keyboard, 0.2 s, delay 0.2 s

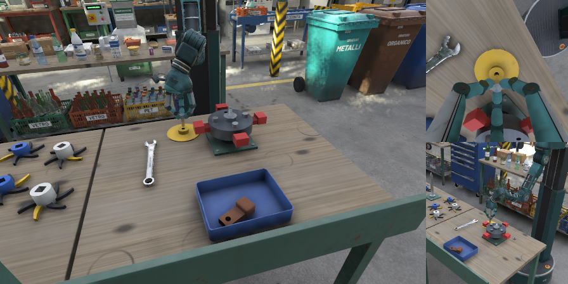R -123 399 764, 0 100 -1, 81 0 59, 13, tips 0 -15 152, 13 8 151, -13 7 152. Base. Camera 478, -2 57 82, 100 3 0

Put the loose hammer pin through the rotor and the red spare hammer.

> d36 r25 s2 q1 z6 thumb 0 3 -3 index -4 -2 -5 middle 4 -2 -5
